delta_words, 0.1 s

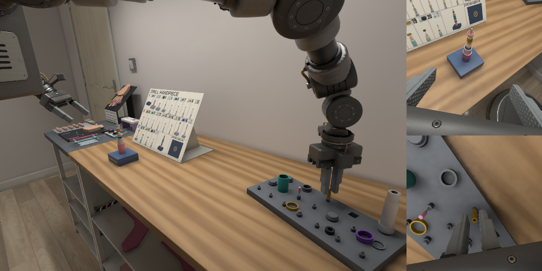R 313 330 521, 0 100 0, 99 0 12, 16. L -506 180 883, 74 68 -1, -2 0 -100, 110. Camera 390, -2 31 95, 100 5 0

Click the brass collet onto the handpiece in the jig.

R down 8 tipaway 0 L right 0
